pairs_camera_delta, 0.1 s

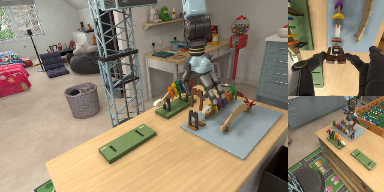R 236 -10 799, 12 90 42, 63 26 -73, 54, tips 0 -40 176, 30 106 171, 0 37 178, -30 106 171. Camera 542, -10 -89 -44

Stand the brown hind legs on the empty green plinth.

position x=-44 y=-12 z=-15 rotation rx=+0.5 ry=-0.1 rz=+0.1 grip=-15 thumb thumb_x=+0 thumb_y=+17 thumb_z=-4 index index_x=+0 index_y=-4 index_z=+2 middle middle_x=+0 middle_y=-25 middle_z=-7 ring ring_x=+0 ring_y=-4 ring_z=+2
